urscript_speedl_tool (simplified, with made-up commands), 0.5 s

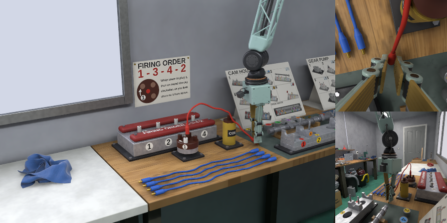R 364 613 1591, 5 100 1, -14 0 99, 14. Camera 653, -1 29 96, 100 3 0

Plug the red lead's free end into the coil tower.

speedl(in_tool([0.008, 0.004, -0.079, -0.01, 0.11, 0.00]), a=5)
rq_move(255)
